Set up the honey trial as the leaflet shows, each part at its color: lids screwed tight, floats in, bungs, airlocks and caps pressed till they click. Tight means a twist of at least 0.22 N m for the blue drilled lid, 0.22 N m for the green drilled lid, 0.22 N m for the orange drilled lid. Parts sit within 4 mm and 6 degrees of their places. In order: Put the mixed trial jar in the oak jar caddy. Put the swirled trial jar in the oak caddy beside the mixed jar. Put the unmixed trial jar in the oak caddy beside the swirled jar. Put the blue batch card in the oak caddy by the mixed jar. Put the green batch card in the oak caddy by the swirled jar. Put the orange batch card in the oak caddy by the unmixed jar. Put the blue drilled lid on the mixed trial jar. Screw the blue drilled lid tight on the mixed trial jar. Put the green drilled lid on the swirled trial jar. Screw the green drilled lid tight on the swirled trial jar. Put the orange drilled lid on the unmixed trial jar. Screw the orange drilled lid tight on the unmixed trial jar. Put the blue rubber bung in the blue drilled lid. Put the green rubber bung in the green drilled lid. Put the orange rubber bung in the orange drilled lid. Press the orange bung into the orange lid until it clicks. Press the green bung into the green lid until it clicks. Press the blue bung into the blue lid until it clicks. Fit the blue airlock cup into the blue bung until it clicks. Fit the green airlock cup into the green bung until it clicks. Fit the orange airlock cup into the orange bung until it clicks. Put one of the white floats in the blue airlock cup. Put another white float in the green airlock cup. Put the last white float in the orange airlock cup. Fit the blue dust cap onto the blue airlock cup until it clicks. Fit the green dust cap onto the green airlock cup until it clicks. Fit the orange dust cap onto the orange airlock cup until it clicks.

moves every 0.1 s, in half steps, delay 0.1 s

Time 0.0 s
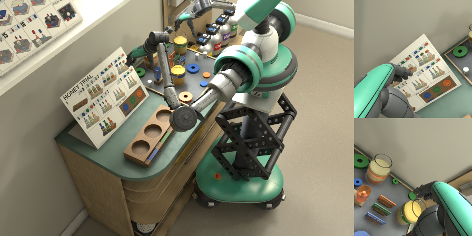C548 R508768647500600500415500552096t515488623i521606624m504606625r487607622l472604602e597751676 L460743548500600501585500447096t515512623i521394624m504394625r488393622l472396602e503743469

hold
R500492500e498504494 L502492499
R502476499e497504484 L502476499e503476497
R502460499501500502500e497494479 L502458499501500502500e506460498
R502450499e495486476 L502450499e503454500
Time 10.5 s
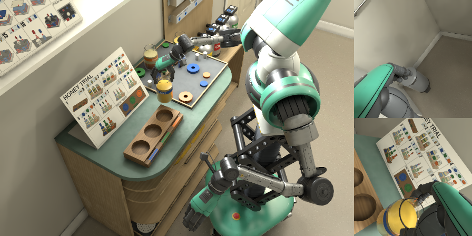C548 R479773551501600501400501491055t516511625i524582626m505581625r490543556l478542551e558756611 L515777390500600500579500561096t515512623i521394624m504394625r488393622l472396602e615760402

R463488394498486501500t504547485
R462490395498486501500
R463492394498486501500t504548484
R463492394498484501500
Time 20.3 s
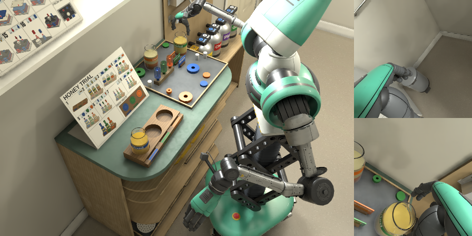C548 R502779668500600500419500558083t515498624i524595625m506596626r490541566l479539560e598751623 L516777390500600500579500561096t515512623i521394624m504394625r488393622l472396602e615760402

hold
hold
hold
R498518501
R495534504
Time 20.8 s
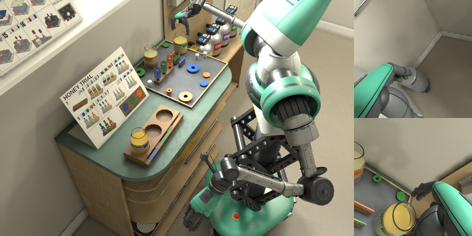C548 R501779669500600500419499558083t515498624i524595625m506596626r490541566l479539560e597751623 L516777390500600500579500561096t515512623i521394624m504394625r488393622l472396602e615760402

R497540503
R498536501
R500522500
hold
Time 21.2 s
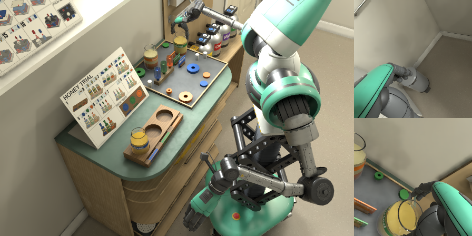C548 R501787669500600500419500558083t515498624i524595625m506596626r490541566l479539560e597753621 L516777390500600500579500561096t515512623i521394624m504394625r488393622l472396602e615760402

hold
R500500500
Rt500504500i500498500m500498500
Rt500510500i500492500m500492500
Rt500513500i500488500m500489500
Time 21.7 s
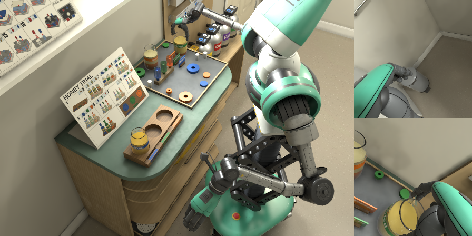C548 R501788669500600500419500558076t515502624i524593626m506593626r490541566l479539560e597753621 L516777390500600500579500561096t515512623i521394624m504394625r488393622l472396602e615760402

Rt500513500i500489500m500489500
Rt500512500i500489500m500488500
Rt500499500i500489500m500488500
Rt501518498i499492499m500492498r500500498l500500499
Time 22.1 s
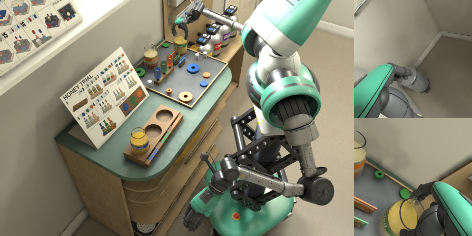C548 R501788669500600500419499558058t515509624i524582626m506582626r490541566l479539560e597753621 L516777390500600500579500561096t515512623i521394624m504394625r488393622l472396602e615760402

Rt503539491i498484498m499485495r500500497l500500497
Rt505556481i498478495m499479492l501500497
Rt505553482r500500497
Rt505554480i498473494m500474492r500500497l501501497
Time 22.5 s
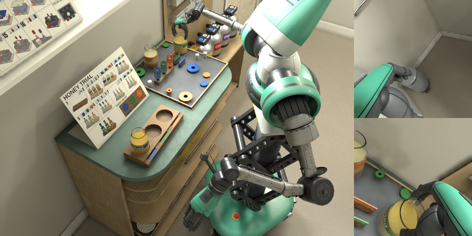C548 R501788669500600500419500558055t515512624i524581625m506582625r491541563l479539557e597753621 L516777390500600500579500561096t515512623i521394624m504394625r488393622l472396602e615760402

R498498501500502500500
Rr499500497l500500498
Rt505553480r499500497l500500498
hold
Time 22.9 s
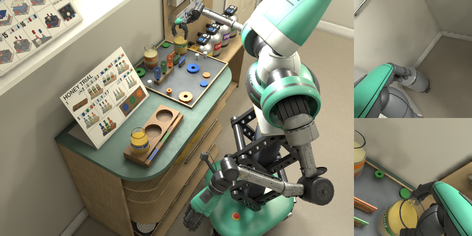C548 R501788669500600500419500559055t515512624i525581625m507582625r490540560l479539554e597753621 L516777390500600500579500561096t515512623i521394624m504394625r488393622l472396602e615760402

Rr500501497l500501498e496508495
Re488520486
R500498500e484528482
R500480500r500501499l500501499e486516491
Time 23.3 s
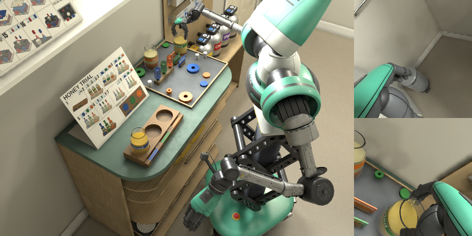C548 R501788669500600500419500559055t515512624i525581625m507582625r490541557l479540552e595757619 L516777390500600500579500561096t515512623i521394624m504394625r488393622l472396602e615760402

R500456500
R500422500t505552481r500501499
R500394497
R501384492500496500500
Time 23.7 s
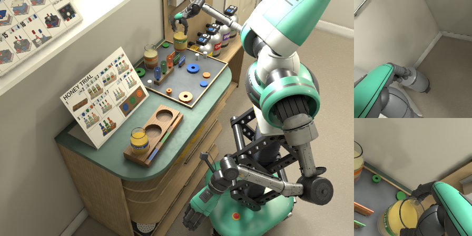C548 R501774669500600500419500559055t515512624i525581626m507582626r490542556l478541551e593754621 L515777391500600500579500561096t515512623i521394624m504394625r488393622l472396602e615760402

R498392483500492500500t505551482i497474494m499475492r500501499l500501500
R493414461500490500500
R486434435500488500500
R482454412500486500500
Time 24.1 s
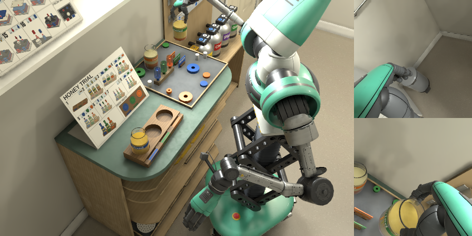C548 R499756661500600500415500553055t515512624i525581625m506582625r490543556l478542551e590749625 L515777391500600500579500561096t515512623i521394624m504394625r488393622l472396602e615760402

R480468398500484500500
R479478391500482500500e494494502
R479484388499482498500e494492505
R479490388499482498500e488490505
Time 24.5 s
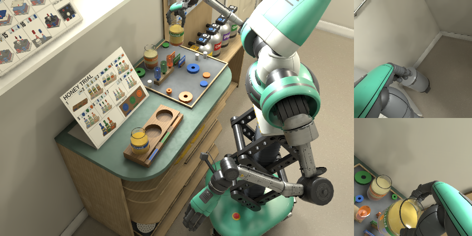C548 R495751638500600501409500542055t515512624i525581625m506582625r490543556l478542551e588748625 L515777390500600500579500561096t515512623i521394624m504394625r488393622l472396602e615760402

R476494388498482501500e484490506
R476496388498482501500
R476498388497482500500
R476498388498482501500
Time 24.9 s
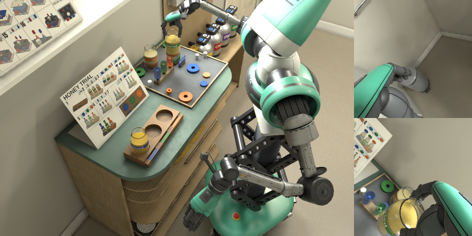C548 R490752614500600500404500529055t515512624i525581625m506582625r490543556l478542551e584745627 L516777390500600500579500561096t515512623i521394624m504394625r488393622l472396602e615760402

R476502388498482501500
R478504389498482501500
R478504389498484501500
R478508389498484501500e437484492
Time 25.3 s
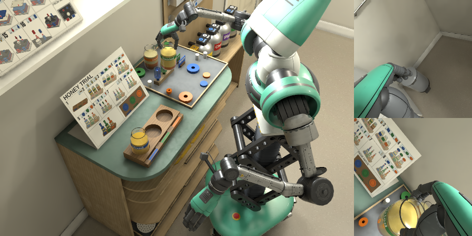C548 R485754589500600501401500516055t515512624i525581625m506582625r490543556l478542551e575737629 L516777390500600500579500561096t515512623i521394624m504394625r488393622l472396602e615760402

R476510391498482501500e428522470
R475510389498482501500
R476512388498482501500
R476514388498482501500
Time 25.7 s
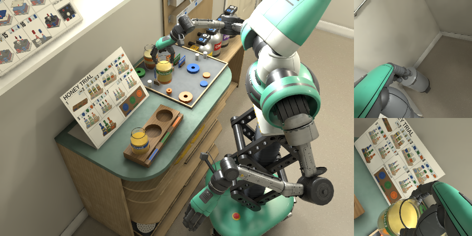C548 R480757566500600501400500503055t515512624i525581625m506582625r490543556l478542551e559744620 L515777390500600500579500561096t515512623i521394624m504394625r488393622l472396602e615760402

R478514389498482501500t506550482i496474494
R479516391500482500500
R479520391500482500500
R479522391498482501500t505552480i498473494m500475492
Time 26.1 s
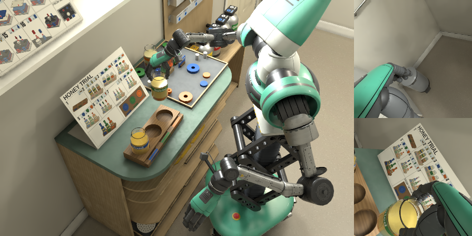C548 R475762542501600501401501490055t517512624i523581625m506581625r490543556l478542551e545750605 L515777390500600500579500561096t515512623i521394624m504394625r488393622l472396602e615760402

R480524392498484501500
R480526395498484501500
R480530398498482501500
R483534414498486501500t503552481
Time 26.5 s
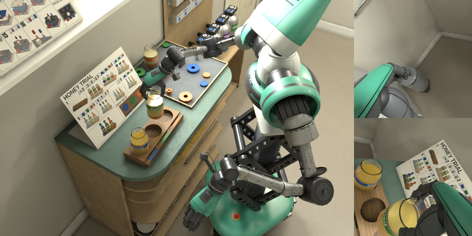C548 R470769519501600501403501477055t518512624i524582625m506582625r490543556l478542551e537754590 L515778390500600500579500561096t515512623i521394624m504394625r488393622l472396602e615760402

R487534437498490501500
R492528464
R497518484498498501500t502551482
R499508496
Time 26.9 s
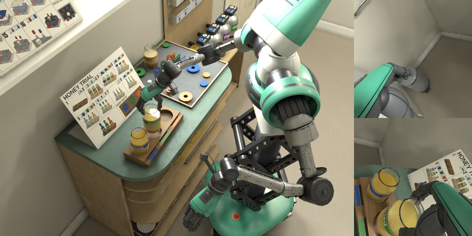C548 R468776509501600501404501472055t518512624i524581625m506582625r490543556l478542551e535756584 L515778390500600500579500561096t515512623i521394624m504394625r488393622l472396602e615760402

R502500499t501550483i498474495m500476493
hold
hold
Rt504548484i497475495m499476493
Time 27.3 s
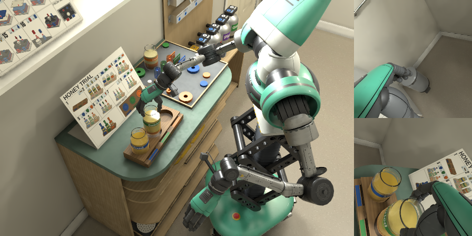C548 R468777509500600500404500472055t515512624i525581626m507582626r490543556l478542551e536756584 L515778390500600500579500561096t515512623i521394624m504394625r488393622l472396602e615760402

hold
R501494502
R503492503
hold
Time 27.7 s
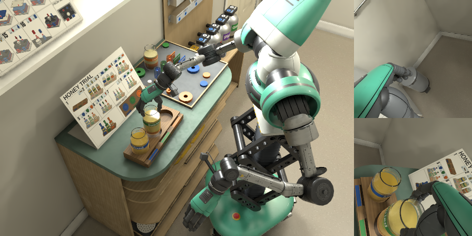C548 R468776509500600500404500472055t515512624i524581626m506582626r490543556l478542551e536756584 L515778390500600500579500561096t515512623i521394624m504394625r488393622l472396602e615760402

R503494500
hold
hold
R500510500
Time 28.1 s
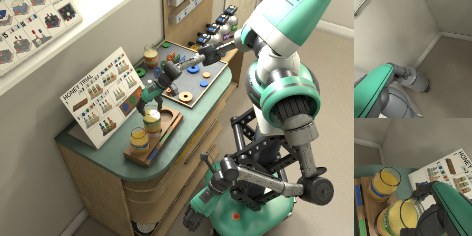C548 R469776509500600500404500472055t515512624i524581626m506582626r490543556l478542551e536756584 L515778390500600500579500561096t515512623i521394624m504394625r488393622l472396602e615760402

R500524500497500500500
R500528500
R500524500
R503524500
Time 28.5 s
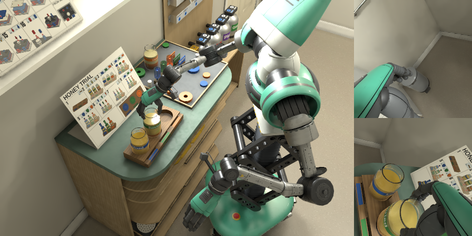C548 R468782509500600499404500472055t515512624i524581626m506582626r490543556l478542551e538758584 L515778390500600500579500561096t515512623i521394624m504394625r488393622l472396602e615760402

R503524500
R500512500
hold
hold
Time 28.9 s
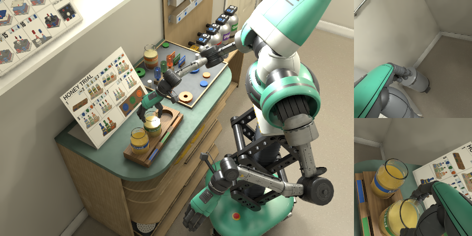C548 R468786509500600499404500472055t515512624i524581626m506582626r490543556l478542551e539759585 L515778390500600500579500561096t515512623i521394624m504394625r488393622l472396602e615760402

hold
R501498502t502526495i498487498m500487497
Rt500499500i500499500m500499500
Ri500501500m500501500
Rt500499500i500502500m500502500
Rt500499500i500502500m500502500
Rt500498500i500502500m500502500
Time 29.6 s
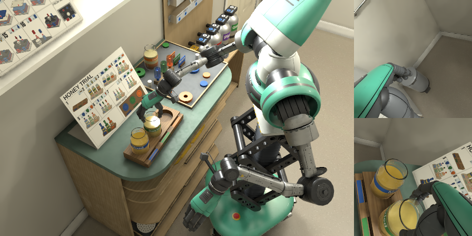C548 R468786509500600499404500472061t515509624i524584626m506585626r490543556l478542551e539759585 L516778390500600500579500561096t515512623i521394624m504394625r488393622l472396602e615760402

Rt500492499i500508500m500507500r500499504l501498502
Rt500490500i500513500m500512500l500499503
Rt500490500i500513500m500512500r500498507l501498506
Rt500495500i500506499m500507499l500499504
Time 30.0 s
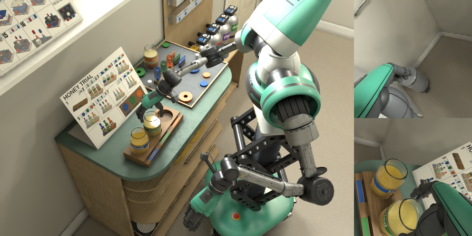C548 R468786509500600499404500472083t515499624i524597626m506596626r490542560l478541554e539759585 L516778390500600500579500561096t515512623i521394624m504394625r488393622l472396602e615760402

Rt500499500i500499500m500501499r499500503
Ri500497500m500497499r500500502l500500502
Rr500500502
hold
Rr500500502l500500501
Rr500499501
hold
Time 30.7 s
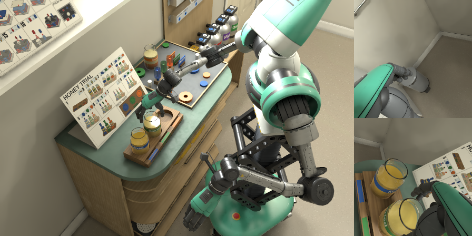C548 R468786509500600499404500472083t515498624i524596626m506595625r490540566l478540559e539759585 L516777390500600500579500561096t515512623i521394624m504394625r488393622l472396602e615760402

Rl501499501
hold
R502486499
R503462500e486484502
R500452516
R497460545500504500500
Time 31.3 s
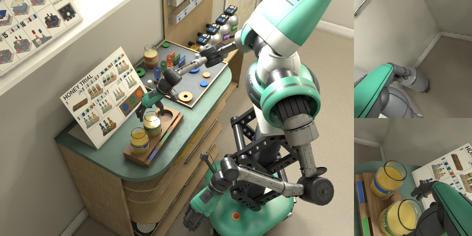C548 R469781510500600499404500472083t515498624i524596626m506595625r490540566l479539560e537757586 L516778390500600500579500561096t515512623i521394624m504394625r488393622l472396602e615760402

R495474576500508500500
R493486607500512500500
R492496624499516498500
R491502630502518499500
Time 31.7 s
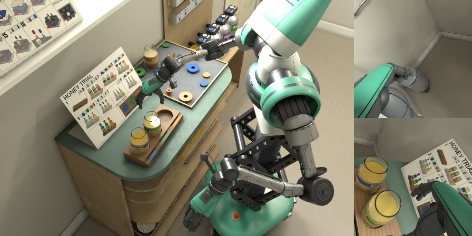C548 R467776528500600499402499479083t515498624i524596626m506595625r490540566l479539560e544755599 L516778390500600500579500561096t515512623i521394624m504394625r488393622l472396602e615760402

R493504629502516499500
R493504629500516500500
R491504630500516500500e550466566
R491502630502516499500
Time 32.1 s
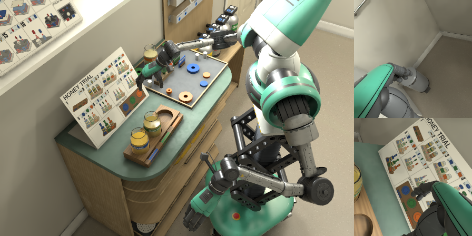C548 R466777556500600499400500492083t515498624i524596626m506595625r490540566l479539560e555749614 L516778390500600500579500561096t515512623i521394624m504394625r488393622l472396602e615760402

R491500630502516499500
R491498630501516502500
R491494630501518502500
R491492630500518500500
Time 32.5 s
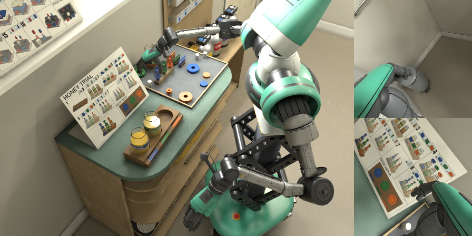C548 R463777585500600499400500504083t515498624i524596626m506595625r490540566l479539560e564741624 L516777390500600500579500561096t515512623i521394624m504394625r488393622l472396602e615760402

R491492630500516500500
R493492629502516499500
R492494627503516500500
R490496625501516502500
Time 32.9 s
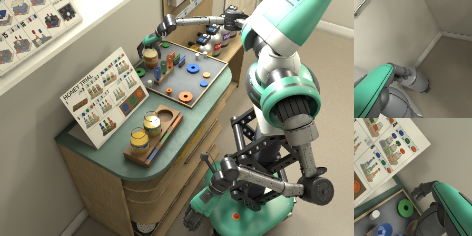C548 R462776613500600500401501516083t515498624i524596626m506595625r490540566l479539560e568735629 L516777390500600500579500561096t515512623i521394624m504394625r488393622l472396602e615760402

R494502612500514500500
R496508586500512500500
R496512556
R498514528503504500500
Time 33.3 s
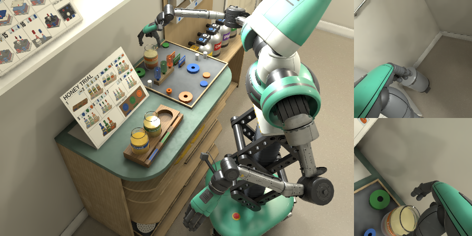C548 R460777635500600499403500526083t515498624i524596626m506595625r490540566l479539560e568734629 L516777390500600500579500561096t515512623i521394624m504394625r488393622l472396602e615760402

R499510511
R500506503
hold
hold
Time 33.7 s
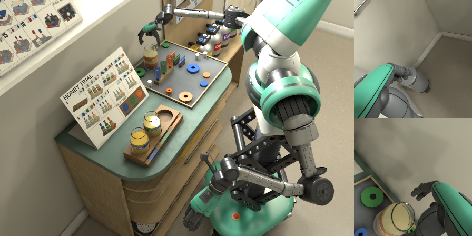C548 R460779638500600500404500527083t515498624i524596626m506595625r490540566l479539560e568734628 L516777390500600500579500561096t515512623i521394624m504394625r488393622l472396602e615760402

hold
hold
hold
R499500498
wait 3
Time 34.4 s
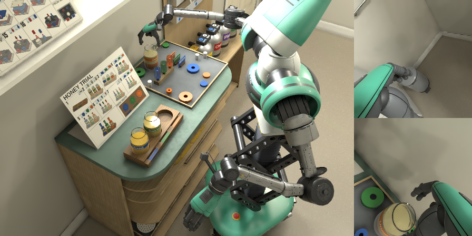C548 R460779638500600500404500527083t515498624i524596626m506595625r490540566l479539560e568734628 L516777390500600500579500561096t515512623i521394624m504394625r488393622l472396602e615760402

R500518500
R500536500
R498544501e502510496
R498538501
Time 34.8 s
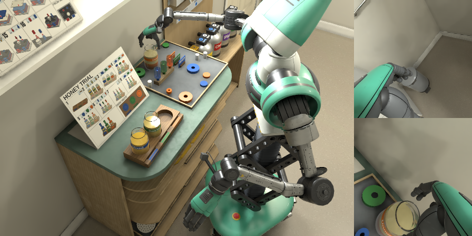C548 R460785638500600500404500527083t515498624i524596626m506595625r490540566l479539560e568736628 L516777390500600500579500561096t515512623i521394624m504394625r488393622l472396602e615760402

R499522498
R499506498
hold
hold
Rt500504500i500498500m500497500
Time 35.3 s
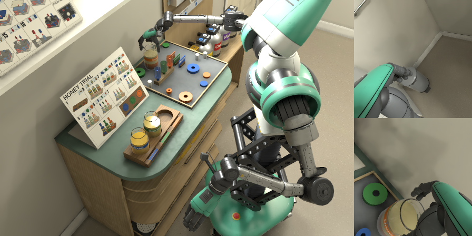C548 R459788638500600500404500527083t515498624i524596626m506595625r490540566l479539560e567737627 L516777390500600500579500561096t515512623i521394624m504394625r488393622l472396602e615760402

Rt500509500i500492500m500491500
Rt500513500i500489500m500488500
Rt500512500i500489500m500488500
Rt500512500i500489500m500488500
R500500500t500499500i500488500m500493501
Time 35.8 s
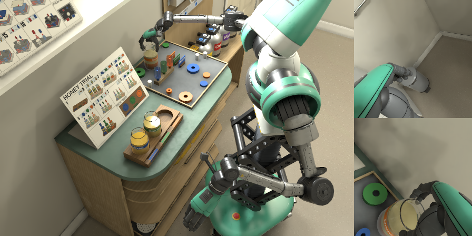C548 R459788638500600500404500527060t515509624i524584626m506583625r490540566l479539560e567737627 L516777390500600500579500561096t515512623i521394624m504394625r488393622l472396602e615760402

Rt500509500i499497500m500496500
Rt502531495i498489499m500488497r500501498l500501498
Rt504551485i498481496m499480493r500500497l501500497
Rt505553482i498477495m499476492r500500497
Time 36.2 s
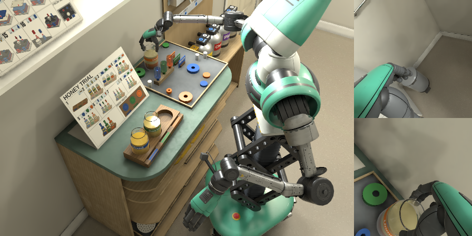C548 R459788637500600500404500527057t515510624i524581626m506581626r490540565l479539558e567737627 L516777390500600500579500561096t515512623i521394624m504394625r488393622l472396602e615760402

Rt505554481i498473494m499473491r500500497l501500497
Rm500472491r500500497
Rr500500497l500500498
Rr500500497l500500498
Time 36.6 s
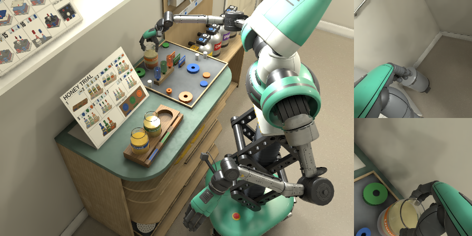C548 R459788637500600500404500527055t516511625i525581626m506581625r490540561l479539555e567737627 L516777390500600500579500561096t515512623i521394624m504394625r488393622l472396602e615760402

hold
R500496500r500501497l500501498
R500476500
R499448496
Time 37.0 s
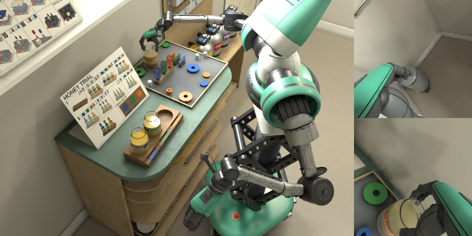C548 R460787638501600500404501527055t516511625i525581626m506581625r491540558l479540552e567737627 L515778390500600500579500561096t515512623i521394624m504394625r488393622l472396602e615760402

R497414484500498503500t504552481i497474494m499473491r499501499l500501499
R501394467501496502500
R501398443500492500500t504551482i497475494r499501499l500501499
R499412423500488500500
